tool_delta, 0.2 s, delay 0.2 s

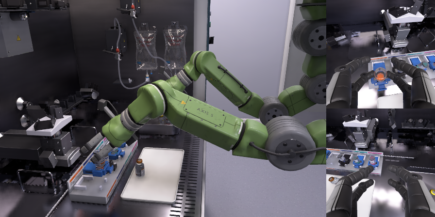R -53 330 936, -76 65 2, 2 0 100, 30, tips 18 -23 147, 18 23 147, -18 25 146, -18 -25 146. L -201 355 646, -72 66 24, 32 1 95, 45, tips 18 31 146, 18 -31 147, -18 -19 145, -18 20 145. Base. Camera 1401, -1 34 94, 100 3 0

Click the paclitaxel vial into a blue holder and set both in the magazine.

R500501500500500500499t500500500i500500500m500500500r500500499 L492497535500501500499t500500500i500500499m500518493r500482493 B500500500
